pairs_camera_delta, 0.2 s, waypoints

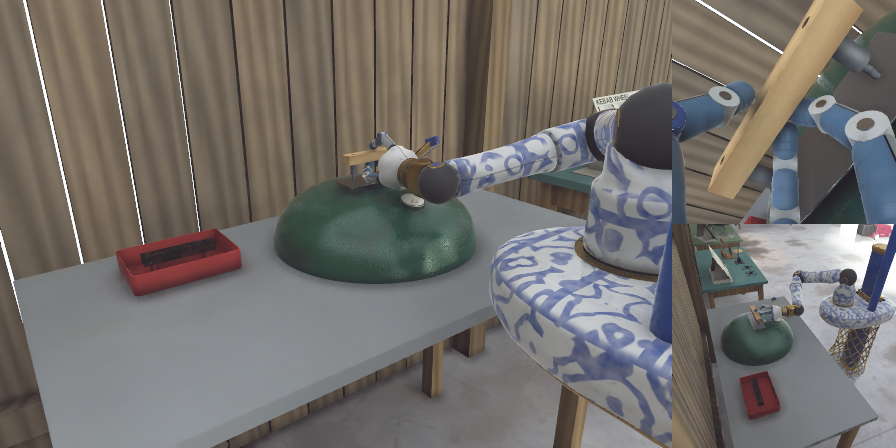R 87 -141 1180, -38 -27 88, 10 94 33, 20, tips 0 -30 147, 8 8 146, -11 8 145. Base. Camera 481, -3 -93 -36

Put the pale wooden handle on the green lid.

position x=+0 y=+1 z=+3 rotation rx=-6.8 ry=+1.8 rz=-4.0 grip=+30 thumb thumb_x=+0 thumb_y=-7 thumb_z=+0 index index_x=+24 index_y=+10 index_z=-1 middle middle_x=-15 middle_y=+7 middle_z=+2 | base forward=+0 left=+0 turn_left=+0.0
